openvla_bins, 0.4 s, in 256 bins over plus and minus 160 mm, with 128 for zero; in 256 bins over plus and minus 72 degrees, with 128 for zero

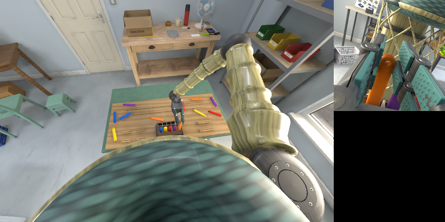R 92 67 755, 14 82 -55, -99 9 -12, 21. Base. Head -15 57. Camera 851, 0 -55 -83

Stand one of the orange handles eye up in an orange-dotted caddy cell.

127 144 152 128 128 128 1 128 128 128 128 128
